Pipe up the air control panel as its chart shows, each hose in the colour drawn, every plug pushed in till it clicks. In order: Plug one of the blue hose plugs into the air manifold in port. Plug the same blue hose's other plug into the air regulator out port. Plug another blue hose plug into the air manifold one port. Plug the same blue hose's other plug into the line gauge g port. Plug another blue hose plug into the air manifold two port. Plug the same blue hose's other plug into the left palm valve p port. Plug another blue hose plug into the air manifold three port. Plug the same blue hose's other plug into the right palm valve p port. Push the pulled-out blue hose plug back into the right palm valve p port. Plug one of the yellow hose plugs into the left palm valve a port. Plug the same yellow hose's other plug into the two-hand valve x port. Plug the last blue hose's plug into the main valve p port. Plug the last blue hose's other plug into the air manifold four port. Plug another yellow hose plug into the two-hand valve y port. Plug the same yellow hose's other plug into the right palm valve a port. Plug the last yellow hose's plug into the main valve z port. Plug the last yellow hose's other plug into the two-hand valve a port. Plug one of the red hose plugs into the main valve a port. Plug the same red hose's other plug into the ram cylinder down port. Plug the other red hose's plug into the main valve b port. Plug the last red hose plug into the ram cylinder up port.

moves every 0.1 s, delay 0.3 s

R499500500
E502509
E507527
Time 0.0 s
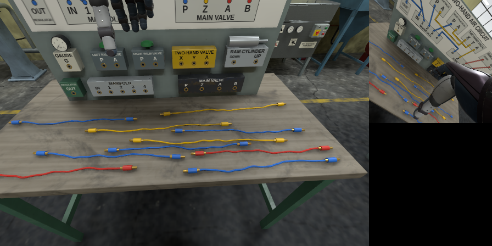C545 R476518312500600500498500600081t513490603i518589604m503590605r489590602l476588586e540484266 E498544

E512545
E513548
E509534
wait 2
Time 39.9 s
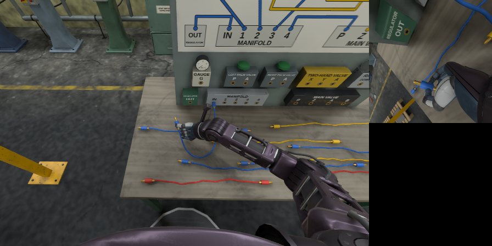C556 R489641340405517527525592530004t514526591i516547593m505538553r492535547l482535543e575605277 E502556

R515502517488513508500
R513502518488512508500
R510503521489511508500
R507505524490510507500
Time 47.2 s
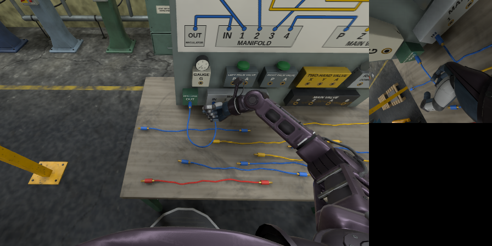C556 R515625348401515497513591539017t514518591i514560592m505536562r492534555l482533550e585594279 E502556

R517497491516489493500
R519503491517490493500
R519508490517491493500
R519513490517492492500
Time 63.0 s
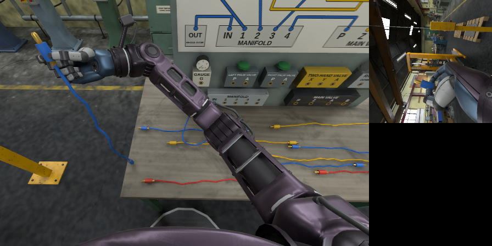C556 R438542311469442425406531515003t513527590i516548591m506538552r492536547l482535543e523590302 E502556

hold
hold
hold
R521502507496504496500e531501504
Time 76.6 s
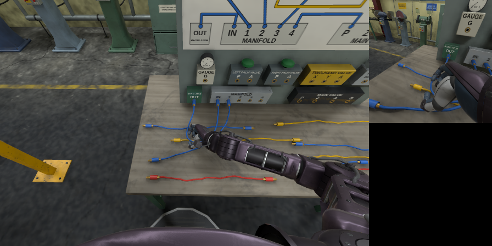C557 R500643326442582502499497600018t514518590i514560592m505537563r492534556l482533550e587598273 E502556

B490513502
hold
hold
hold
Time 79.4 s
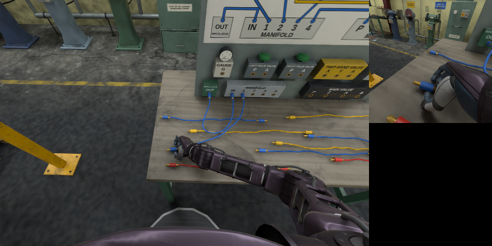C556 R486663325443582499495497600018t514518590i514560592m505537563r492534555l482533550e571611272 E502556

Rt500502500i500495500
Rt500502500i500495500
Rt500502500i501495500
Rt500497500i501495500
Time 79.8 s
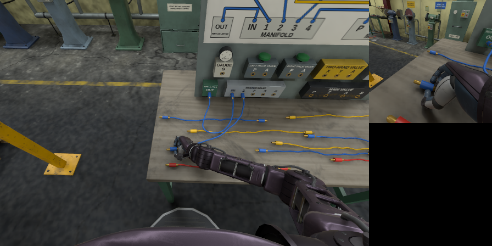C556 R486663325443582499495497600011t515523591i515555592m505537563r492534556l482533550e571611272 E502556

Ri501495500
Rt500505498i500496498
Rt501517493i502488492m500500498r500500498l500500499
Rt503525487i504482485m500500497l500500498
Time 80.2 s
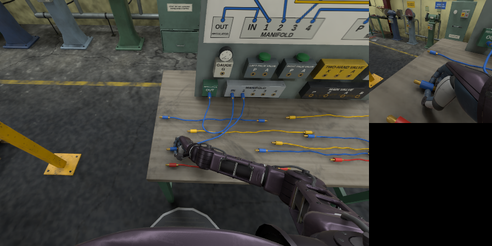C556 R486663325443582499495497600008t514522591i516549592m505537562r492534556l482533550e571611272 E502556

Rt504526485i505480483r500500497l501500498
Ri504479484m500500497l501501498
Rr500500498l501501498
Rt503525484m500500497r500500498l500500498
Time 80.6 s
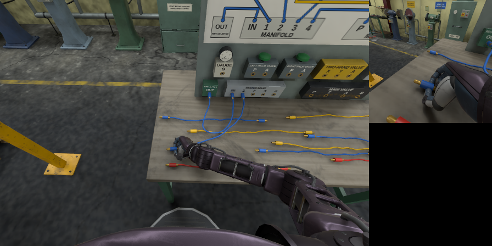C556 R486663325443582499495497600004t514525590i516547591m505537560r492534554l482533548e571611272 E502556

Ri505478483r500500498l500500498
hold
Rm500500498r500500498l500500498
R500492500499500501500
R500477501497499503500
R504467505495499506500t504525483i505477482m500500498r500501498l500501499
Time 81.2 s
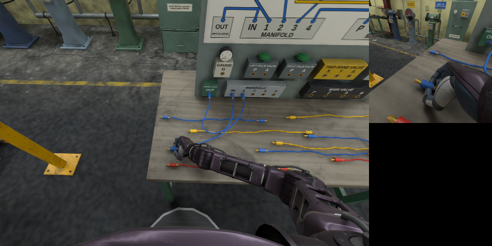C556 R486663325443582499495497600003t514527590i516548591m506537556r492534550l482534545e571611272 E502556

R510469510491501509500
R516474515488503511500
R520478518487505511500
R522481519486507510500m500501499r499501499
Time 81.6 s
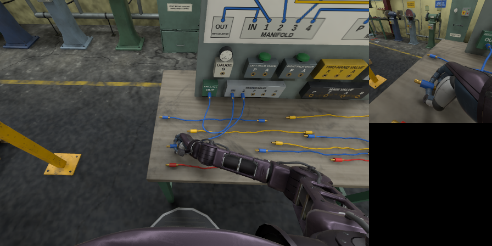C556 R487656325439579496494501600003t514527590i516548591m506537554r492534549l482534544e574608274 E502556

R522483518486509509500e516474511
R521483518486510508500e514476510
R521483517486511507500
R520483517486512507500
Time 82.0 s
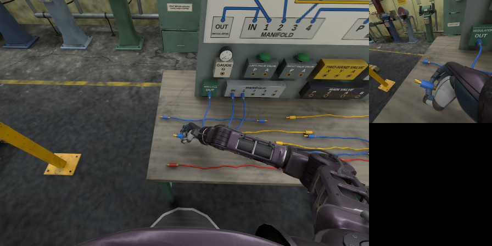C556 R494646332428568487499518598003t514527590i516548591m506537553r492535547l482535543e582598279 E502556

R520484516486513506500
R518485516487513505500
R518485515487514504500
R517486514488515504500
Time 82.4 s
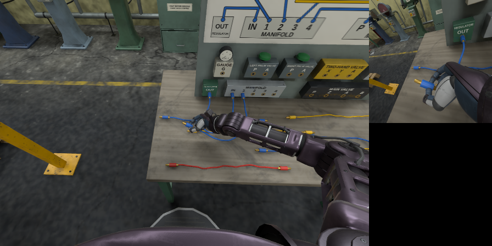C556 R503639339419557487511537592004t514527590i516548591m506538552r491536547l482535543e587589282 E502556

R517486513488515503500
R516487513488515503500
R515486513489516503500
R514487512489516503500
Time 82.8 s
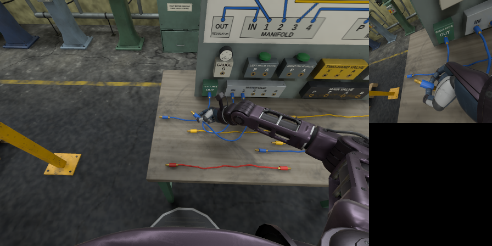C556 R510633345413549494525554580004t514527590i516548591m506538552r491536547l482535543e589585282 E502556

R515487512490516503500
R515488512490516502500
R515488512490517502500e502490504
R513488511490517503500
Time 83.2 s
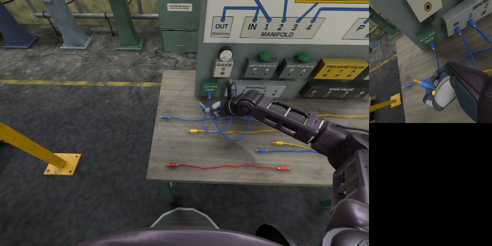C556 R517627351411545506538567563004t514527590i516548591m506538552r491536547l482535543e591582283 E502556

R513488511490517503500
R513487511491517503500
R513487511491517503500
R513488511491518503500
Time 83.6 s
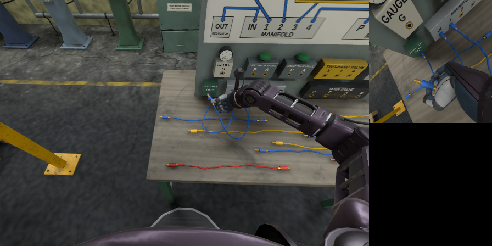C556 R523623356412543520548577543004t514527590i516548591m506538552r491536547l482535543e591579284 E502556

R512489511491518503500
R511490512492517503500
R510490513492517503500
R509493515493516502500
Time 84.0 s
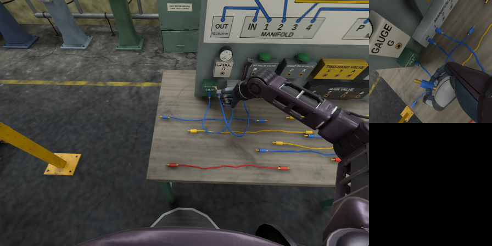C556 R529618362417543535551583521004t514527590i516548591m506538552r491536547l482535543e591577285 E502556

R507497519493515502500
R504502523494514503500
R501506527495513503500
R499507522496510502500
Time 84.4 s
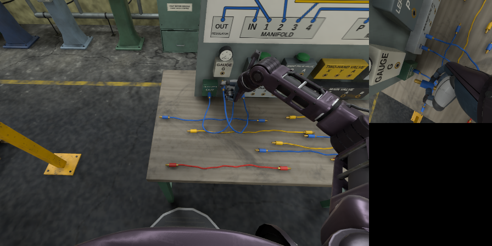C556 R534615368425544549550586499004t514527590i516548591m506538552r491536547l482535543e589575288 E502556

R499504512
hold
hold
hold
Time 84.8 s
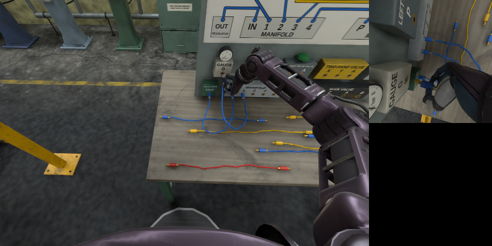C556 R535617378432546558545588484004t514527590i516548591m506538552r491536547l482535543e581576295 E502556

hold
R495500502
R492501505
R493501506
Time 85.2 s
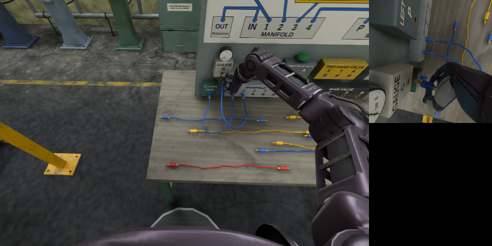C556 R535617379433546558545588483004t514527590i516548591m506538552r491536547l482535543e581576295 E502556

R496500506
R499499507
R500499507
R499499504
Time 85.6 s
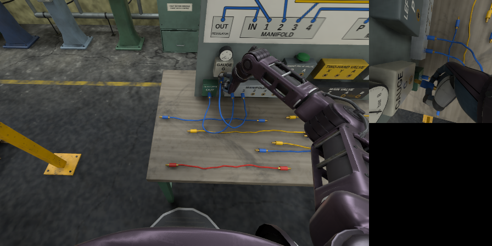C556 R534618380433546558545588483004t514527590i516548591m506538552r491536547l482535543e578576297 E502556

hold
hold
hold
hold
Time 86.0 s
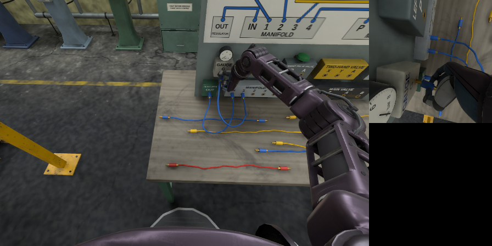C556 R534618383433546558545588483003t514527590i516548591m506538552r491536547l482535543e576576298 E502556

R502498501501500500500e503496499
R505497501
R507495502502499500500
R507495503502499499500
R505496504
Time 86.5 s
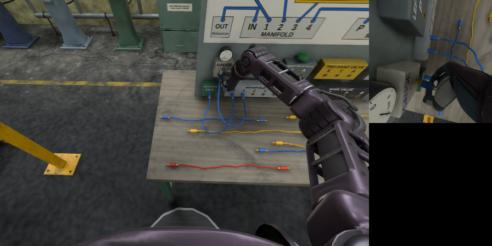C556 R534617383433546559545588483003t514527590i516548591m506538552r491536547l482535543e576575299 E502556

R503497506500501500500
R501497508499501500500t506526482i506475480r500501500
R501497509498502500500
R501497510498502500500
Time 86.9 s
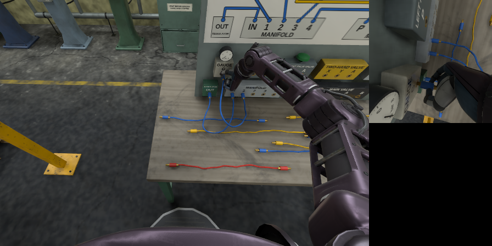C556 R536617384433545559546588485003t513527591i515548592m506538552r491536547l482535543e577574298 E502556

R501498511498502500500
R501498511498502500500
R501498510498502500500
R501498508499502500500
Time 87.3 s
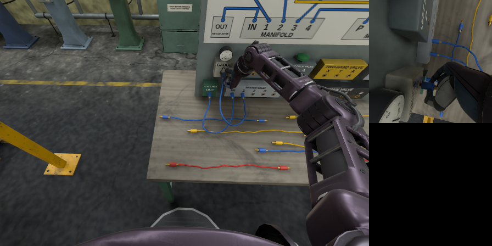C556 R536616386433547558545587482003t511528590i515549592m506538552r491536547l482535543e574574301 E502556

hold
hold
hold
R501498502503499500500
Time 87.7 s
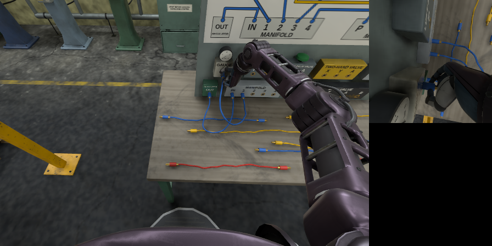C556 R537617388434549558545587478003t510528590i515549592m506538552r491536547l482535543e572573303 E502556

R501498496506497500500
R501498494
R500498495
hold
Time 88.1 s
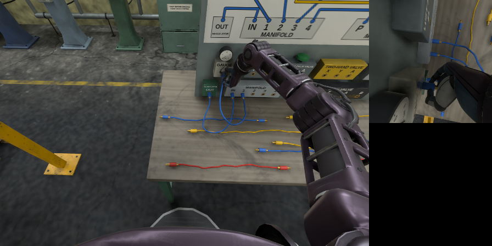C556 R537616387434547558545587480003t510528591i515549592m506538552r491536547l482535543e573573302 E502556

R500498496
hold
hold
Rt506524484i506477482m500500501
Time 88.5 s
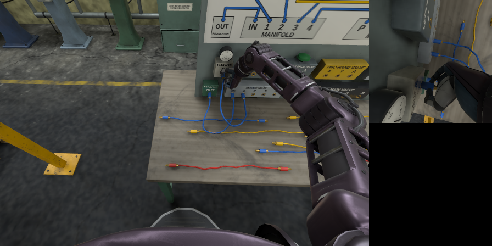C557 R536616385433546558545588483003t512527591i515549592m506538552r491536547l482535543e575574299 E502556

Rt504512493i503489492m500499504r500500502l501499502
Rt502498498i499505498m500497507r500497505l500499505
Rt502491500i499512499m500499506r500497506l500499506
Rt502490501i499512499m500500505r500499506l500499505
Rt500493501m500501504r500500504l500499503
Rt500498499i500502500l500500503
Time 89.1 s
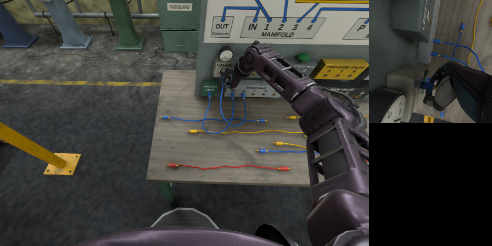C557 R536616385433546558545588483005t513526590i515552591m506536558r492534550l482533546e576574299 E502556

hold
R504495495t500501499
R513489487501499499500
R517483478503497498500l500500499
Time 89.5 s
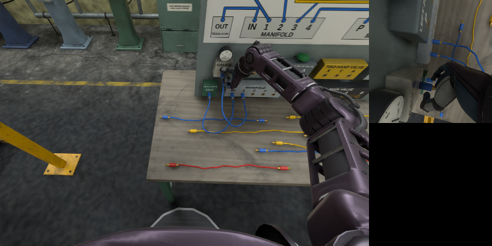C556 R537616385433546559545588483018t514518591i514561591m506537562r492534555l482533551e576574299 E502556

R513479471505492495500
R504478469507488493500
R495478472508486492500e523489482
R488481478509485492500
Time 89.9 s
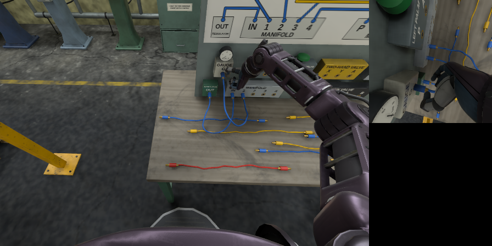C556 R542612379432545558547587487018t514519590i514561591m506537563r492534556l482533551e582573295 E502556

R482485483509484491500
R478490487509484491500
R474494491509484491500
R472498494509484491500
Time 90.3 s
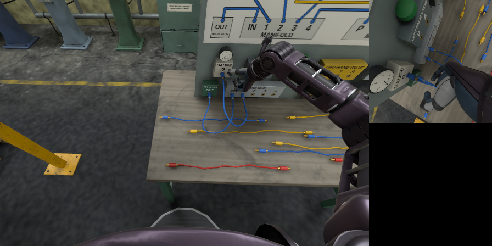C556 R540604369427547550557582506017t514519590i514561591m506537563r492534556l482533551e591570288 E502556

R469503497510484491500
R468508499510484491500
R468512500509485491500
R469515500509485491500
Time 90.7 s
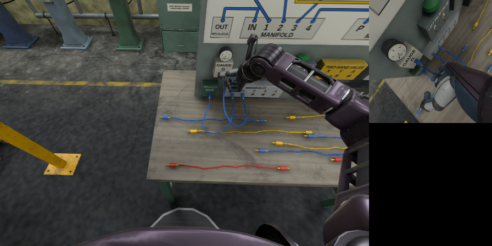C556 R530602366424551540563571530017t514519590i514561591m506537563r492534556l482533551e591569289 E502556

R471519499509485491500e487506509
R473520499510485491500
R474521500510484491500
R474524499510484491500
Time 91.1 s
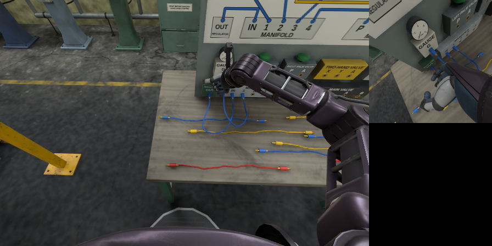C556 R517608366423556530563558552017t514519590i514561591m506537563r492534556l482533551e585573293 E502556

R476525500509485491500
R477526499509485491500
R478526500510485491500
R479527499510485491500
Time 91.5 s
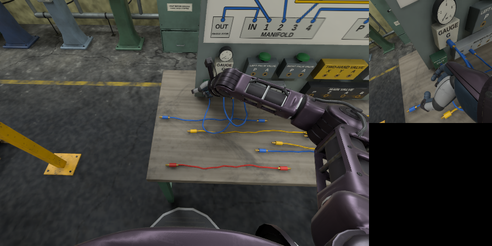C556 R507617365425563521555542572017t514519590i514561591m506537563r492534556l482533551e580576296 E502556

R480528499509485491500
R481528499509485491500e484509504
R482529499510485491500e483509504
R482529500510485491500
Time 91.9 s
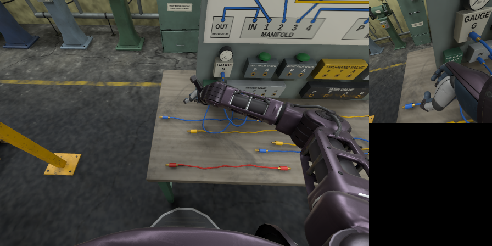C556 R499628365430570514543526587017t514519590i514561591m506537563r492534556l482533551e573581297 E502556

R482530500509485491500
R481530500509485492500
R478532499509486492500
R480525499507490494500
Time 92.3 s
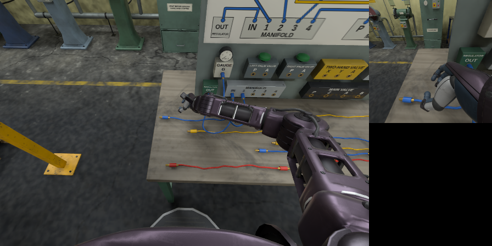C556 R492641366436577509525510596017t514519590i514561591m506537563r492534556l482533551e566585299 E502556

R488513499504495496500
R497503500501499499500
hold
R500499499
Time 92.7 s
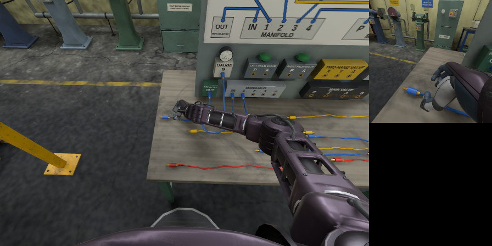C556 R485652366443582507509498600017t514519590i514561591m506537563r492534556l482533551e557591299 E502556

R497500499
R488507500
R479515500500501500500
R476519500
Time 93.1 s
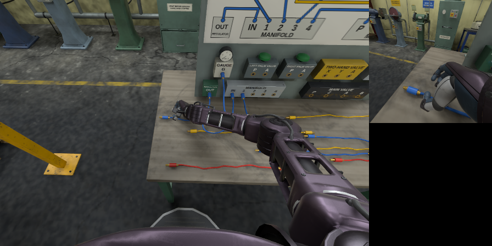C556 R485652366443582507508498600017t514519590i514561591m506537563r492534556l482533551e556591300 E502556

R480518500
R487516499
R493514499
R497508499
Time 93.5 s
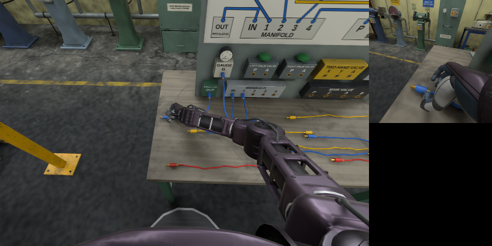C556 R478658366443582507509498600017t514519590i514561591m506537563r492534556l482533551e548595299 E502556

hold
hold
Rt500504500i500495500
hold
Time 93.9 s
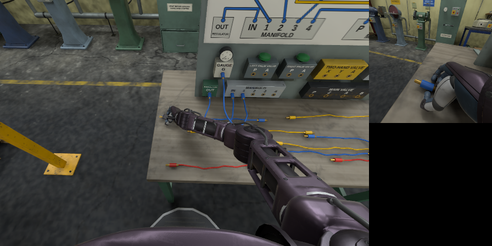C556 R475663366443582507509498600017t514519590i514561591m506537562r492534555l482533551e542598298 E502556

Rt500504500i500495500
Ri500495500
Rt500502500i500495500
Rt500502500i500495500
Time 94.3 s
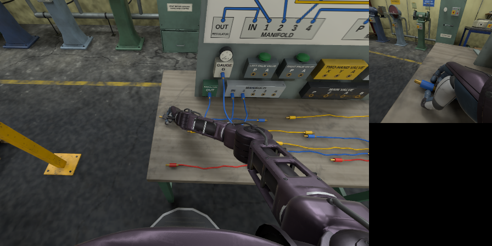C556 R475663366443582507509498600012t514522590i514556591m506537562r492534555l482533551e541598298 E502556

Rt500503500i500495500
Rt500498500i500495500
Rt501503499i501496498l501500499
Rt502514494i503487492m500500498r500500498l501500498
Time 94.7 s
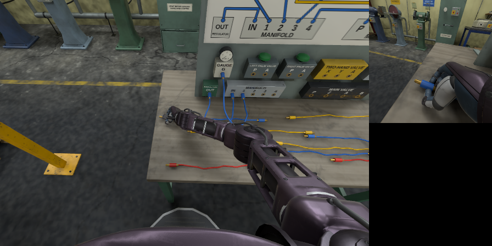C556 R475663366443582507509498600007t514524590i515551592m506537562r492534555l482533551e541598298 E502556

Rt503524487i504481485m500500497
Rt503525485i505479484r500500498l501500498
Ri505479484m500500497r500500498l501500498
Rt503521488i504482487r500500498
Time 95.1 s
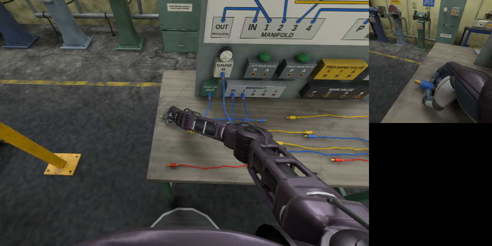C556 R475663366443582507509498600004t514525590i515548591m506537561r492534554l482533549e541598298 E502556

Rt502517492i503485491m500500497r500500498l500500498
Rt501512495i502488494r500500498l500500498
Rm500500497r500500498l500500498
Rt502513494i502487493r500500498l500500498
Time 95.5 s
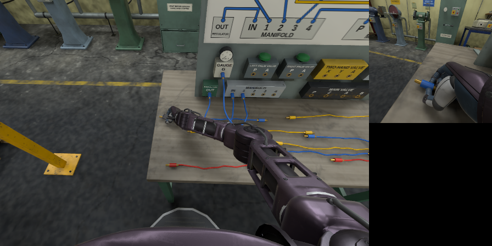C556 R475663366443582507509498600003t514527590i515548591m506537558r492534552l483533547e541598298 E502556

R499497499
R499482499499500501500m500501498r500501498l500501498e512489507
R499465497498500503500e523480512
R498454489495498506500t502515493i503486492
